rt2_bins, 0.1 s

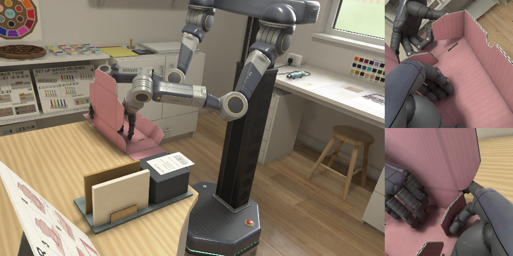R 547 -133 852, -17 79 -59, 97 25 6, 96, tips 17 -32 113, 20 131 107, 3 64 125, -9 30 77, -18 30 86. L 550 -10 837, 4 0 -100, -6 100 0, 47, tips 16 -14 124, 21 -76 125, 4 -77 125, -12 -79 122, -28 -80 109. Base. Camera 1049 942 1389, -59 -68 -43, -78 61 10

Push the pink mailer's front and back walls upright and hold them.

0 128 131 127 128 121 118 0 128 128 128 128 128 128 128 128 128 128 128 127 128 128 127 128 128 128 128 128 128 139 128 128 128 128 128 128 128 128 128 128 128 128 128 128 128 128 128 128
